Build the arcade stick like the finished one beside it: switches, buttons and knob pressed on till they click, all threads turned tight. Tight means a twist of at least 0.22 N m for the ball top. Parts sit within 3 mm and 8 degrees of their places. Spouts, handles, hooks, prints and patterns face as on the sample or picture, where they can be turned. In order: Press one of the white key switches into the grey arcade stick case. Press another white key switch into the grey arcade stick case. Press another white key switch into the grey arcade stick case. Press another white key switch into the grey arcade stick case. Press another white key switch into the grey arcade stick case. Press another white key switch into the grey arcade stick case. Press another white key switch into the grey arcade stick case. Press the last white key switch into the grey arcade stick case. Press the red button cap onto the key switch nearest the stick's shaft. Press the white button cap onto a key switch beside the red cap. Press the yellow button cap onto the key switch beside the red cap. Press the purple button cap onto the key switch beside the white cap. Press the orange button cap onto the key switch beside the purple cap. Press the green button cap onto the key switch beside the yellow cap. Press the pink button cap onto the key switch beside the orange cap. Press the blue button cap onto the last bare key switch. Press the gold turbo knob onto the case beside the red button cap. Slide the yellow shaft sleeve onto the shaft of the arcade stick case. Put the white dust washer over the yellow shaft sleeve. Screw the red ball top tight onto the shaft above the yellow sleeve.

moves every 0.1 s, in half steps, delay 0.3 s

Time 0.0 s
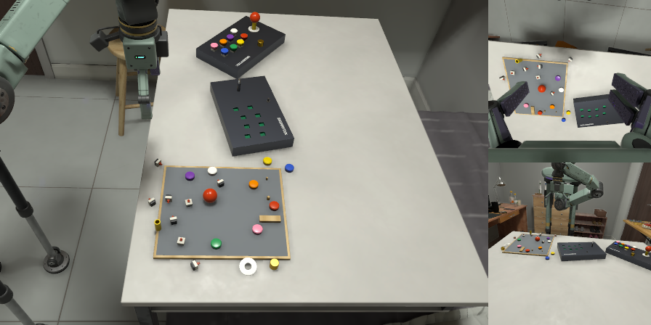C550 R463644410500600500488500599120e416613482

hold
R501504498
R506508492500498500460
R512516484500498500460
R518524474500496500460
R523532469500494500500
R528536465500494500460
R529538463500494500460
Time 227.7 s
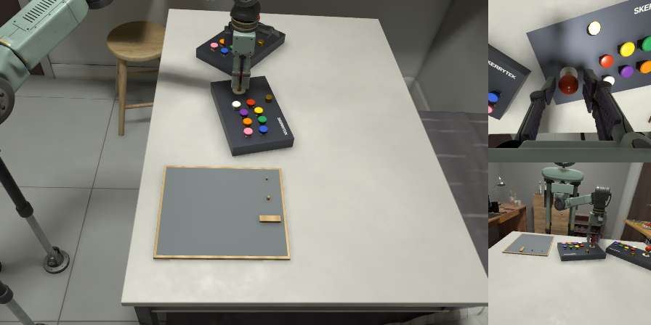C550 R510678473500600500519500402044e421625484

R500500500500388500500
R500500500500386500500
R500500500500386500500
R500500500500386500500e500500500
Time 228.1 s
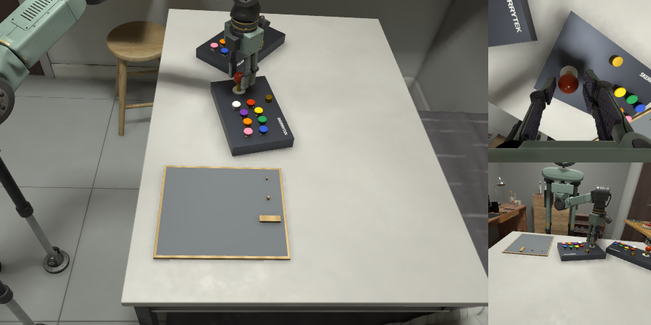C550 R510678473500600500589500455044e421621483

R500500500500386500500
R500502500500388500500e500498500
R500498500500388500500
R499500498500394500500
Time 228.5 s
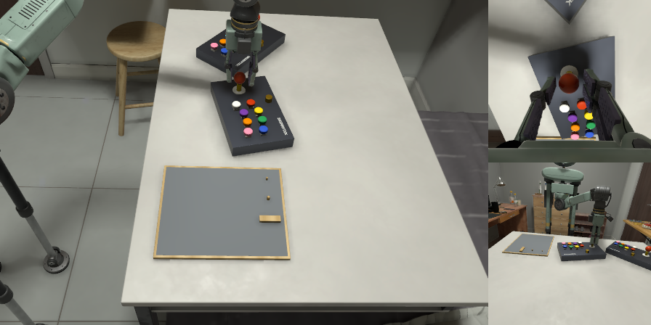C550 R510678472500600500597500524044e420620483

R500500500500432500500
R500500500500472500500
hold
R500500500
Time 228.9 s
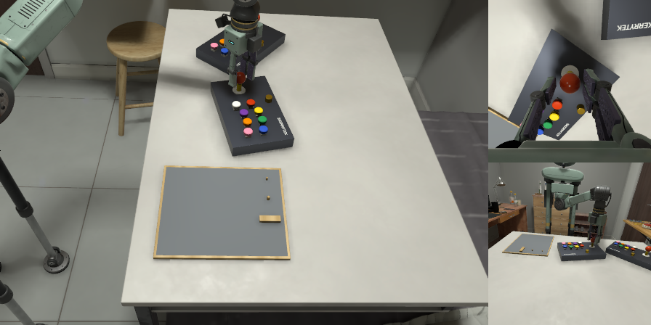C550 R510678472500600500554500584044e420617482

R500500500500502500478
R500500500500504500500
R500500500500514500500
R500500500500550500500
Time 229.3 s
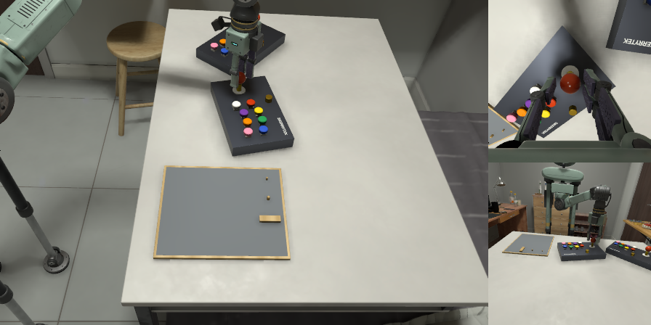C550 R510678472500600500550500587044e420617482

R500500500500588500500
R500500500500610500500
R500500500500612500500
R500500500500612500500
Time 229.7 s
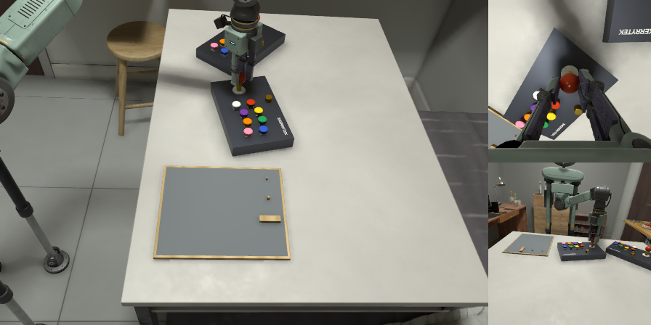C550 R510678473500600500576500565030e420619482

R502500499500608500490
R502500499500582500500
R502500499500554500500
R502500499500540500500
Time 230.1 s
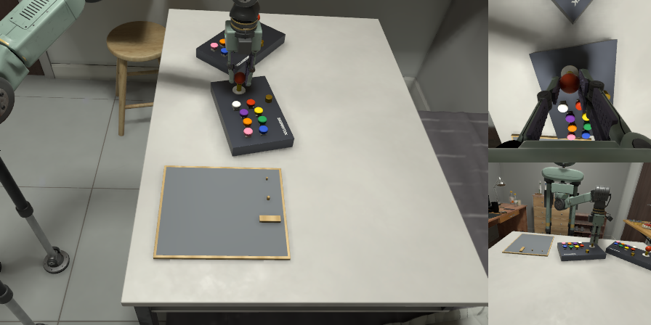C550 R510678473500600500600500493029e420622484

R502500499500538500500
R504500499500538500500
R504500499500542500500
R504500499500566500500
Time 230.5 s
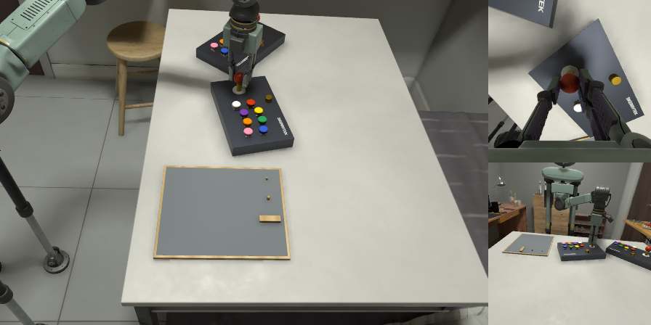C550 R510678473500600500591500459029e420624484

R504500499500592500500
R504500499500608500500
R503500497500612500500
R503500497500614500500
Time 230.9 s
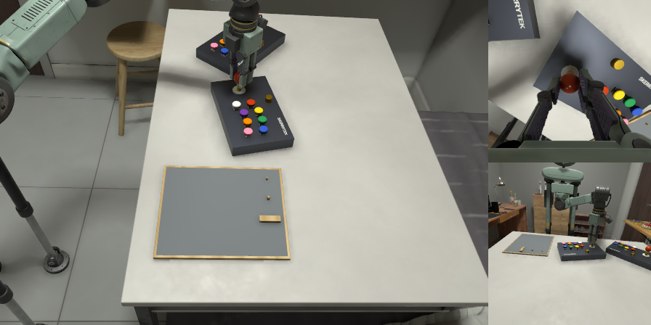C550 R510678473500600500556500417029e421626485

R503500497500612500500
R503500495500614500500
R503500495500614500500
R503500495500612500500
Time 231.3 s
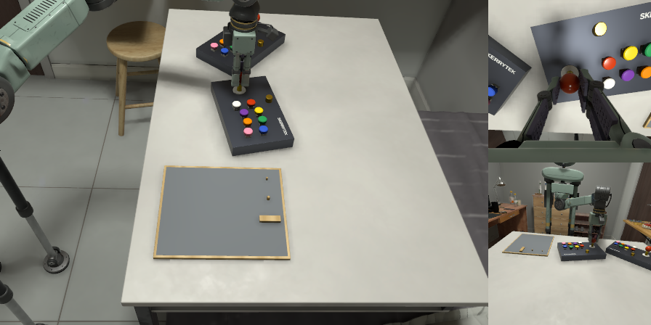C550 R510678473500600500489500401029e421629486

R502500493500608500500
R502500493500584500500
R502500493500556500500
R500500494500542500500
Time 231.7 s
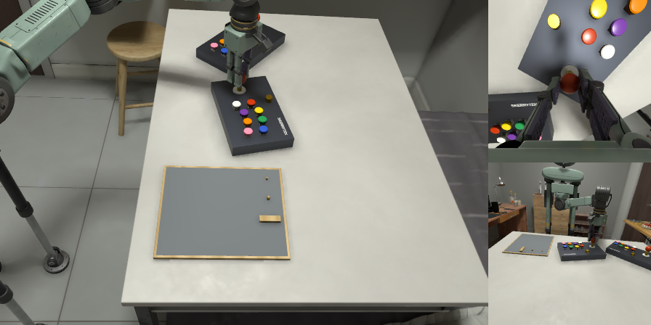C550 R510678473500600500417500444029e422631486

R500500494500538500500
R500500494500538500500
R500500492500544500500
R500500492500568500500
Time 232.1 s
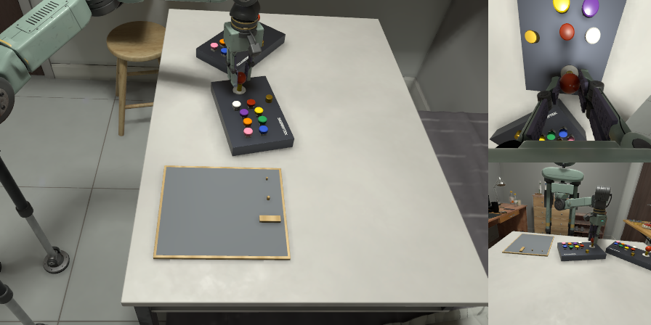C550 R510678473500600500405500468029e422632486

R500500492500594500500
R500500494498608501500
R500500494498606501500
R500500494498584501500
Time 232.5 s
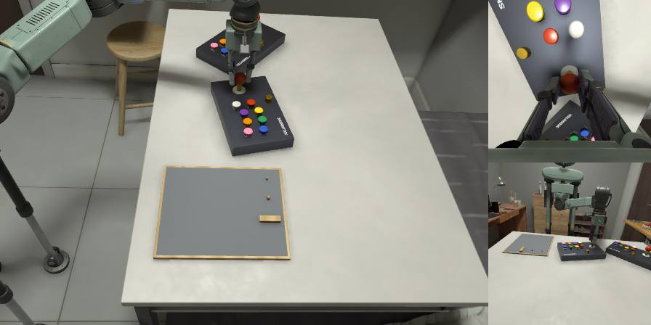C550 R510678473500600500401500515029e422633486

R500500494500556500500
R498500494500542500500
R498500494498538501500
R498500494499538502500
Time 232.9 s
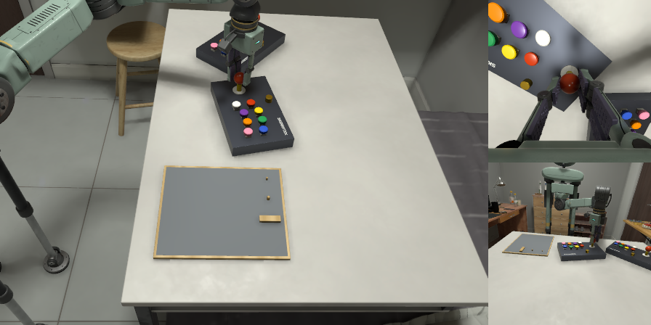C550 R510678473500600500426500568029e422634486

R499500496501544502500
R499500496500568500500
R499500496501586502515
R499500496501564502500
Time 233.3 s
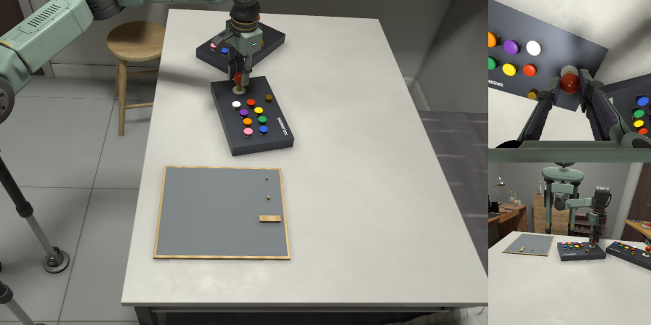C550 R510678473500600500448500586029e422635486

hold
R499500498500506500500
hold
R500500500
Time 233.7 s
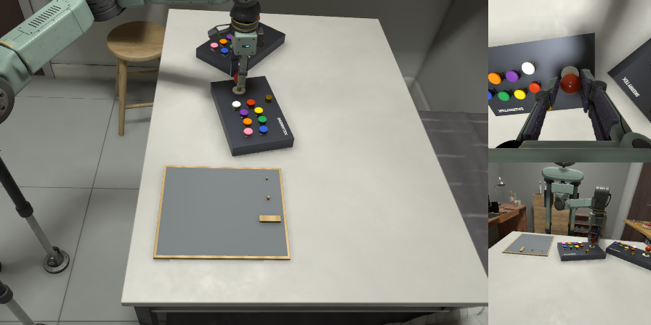C550 R510678472500600500488500599042e423635486

R500500500500492500500
R500500500500454500500
R500500500500414500500
R501500502500390500500e500500500
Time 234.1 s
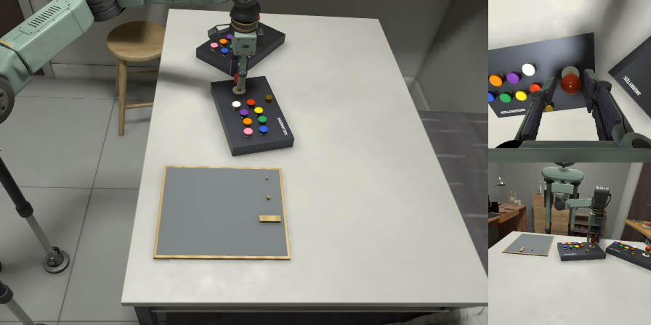C550 R510678472500600500487500599044e423635486

R501500502500388500500
R500500500500386500500
R500500500500386500500
R500500500500388500500
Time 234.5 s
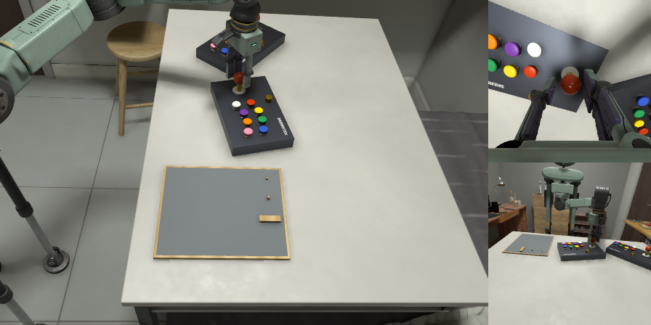C550 R510678473500600500427500568044e423635486

R500500500500386500500
R500500500500386500500
R500500500500384500500
R500500500500388500500
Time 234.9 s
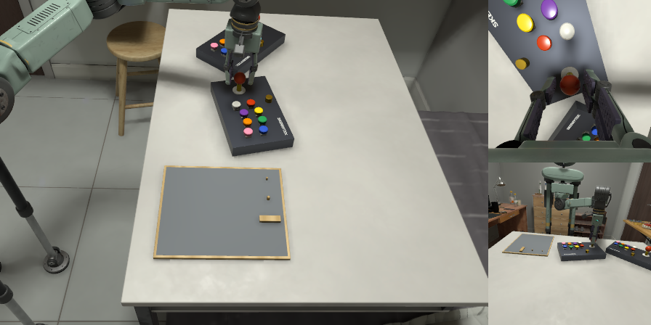C550 R510678473500600500400500495044e422633486

R500500500500386500500
R500500500502388499500
R500500500502386499500
R500500500500388500500
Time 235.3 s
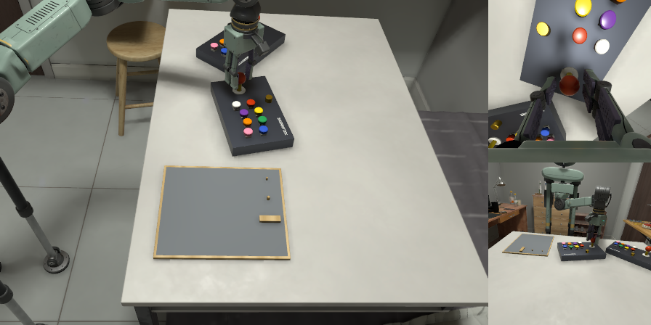C550 R510678472500600500435500424044e422631486

R500498500500388500500
R500500500500386500500
R500500500500386500500
R500500500500386500500
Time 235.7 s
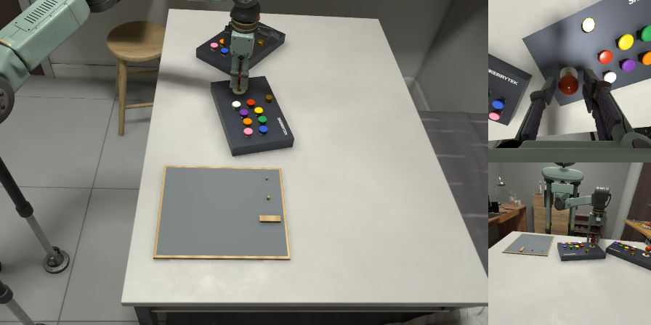C550 R510678473500600500509500400044e421628485

R500498500500386500500
R500500500500388500500
R500500500500386500500e497490497
R500500500500388500500
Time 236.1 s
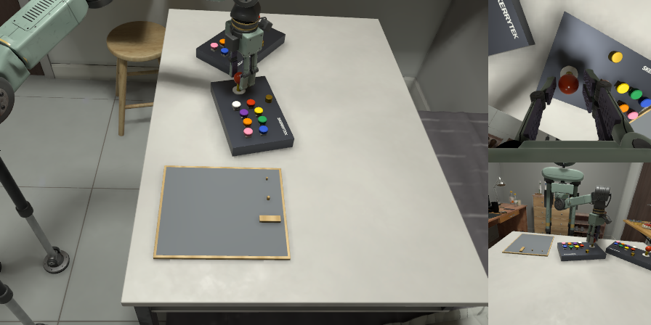C550 R510678472500600500578500438044e421625484

R500500500500386500500
R500500500500386500500
R500500500500386500500
R500500500500386500500
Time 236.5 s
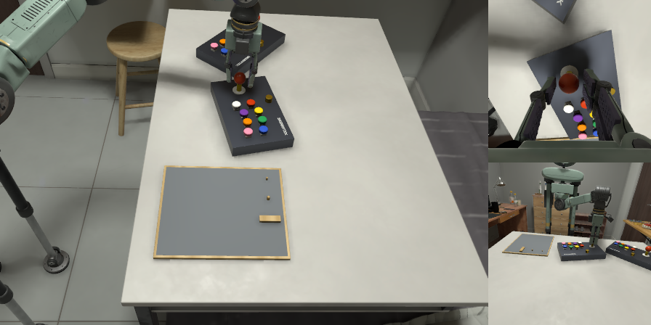C550 R510678472500600500599500513044e421622483

R500500500500396500500
R498500501500432500500
R500500500500474500500
R500500500
